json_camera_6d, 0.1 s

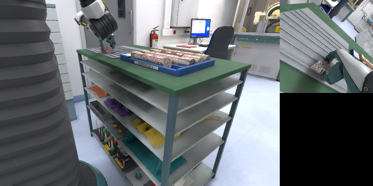R -220 -299 992, -8 93 36, 79 -16 59, 42, tips 15 18 124, 24 75 126, 6 75 125, -10 42 56, -22 42 51. Base. Camera 1060, 1 -91 -41
{"arm": {"position": [-0.220, -0.299, 0.992], "rotation": [-0.605, -0.331, 0.725, 0.792, -0.157, 0.590], "gripper": 0.042, "thumb": [0.015, 0.018, 0.124], "index": [0.024, 0.075, 0.126], "middle": [0.006, 0.075, 0.125], "ring": [-0.010, 0.042, 0.056], "little": [-0.022, 0.042, 0.051]}, "base": [0.000, 0.000, 0.000]}

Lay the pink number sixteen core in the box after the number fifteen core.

{"arm": {"position": [-0.219, -0.300, 0.993], "rotation": [-0.605, -0.330, 0.725, 0.769, -0.005, 0.639], "gripper": 0.027, "thumb": [0.018, 0.054, 0.113], "index": [0.022, 0.056, 0.121], "middle": [0.006, 0.057, 0.119], "ring": [-0.010, 0.042, 0.057], "little": [-0.022, 0.042, 0.051]}, "base": [0.000, 0.000, 0.000]}
